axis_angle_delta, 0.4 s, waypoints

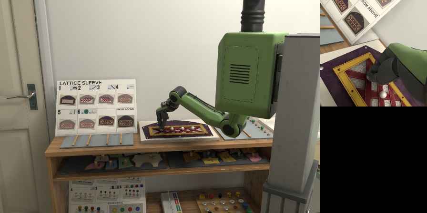R 551 -285 50, 5 -2 -100, 92 -39 6, 0, tips 15 42 124, 23 48 125, 6 48 123, -10 41 57. Base. Camera -213 866 548, 54 -80 -27, -83 -56 0

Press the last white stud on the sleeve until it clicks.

position: 0.1 0.0 0.1; rotation: 0.03 0.97 -0.23 1.3; thumb: 0.1 -0.1 -0.1; index: 0.0 0.4 0.0; middle: 0.0 0.6 0.2; ring: 0.0 0.0 0.3
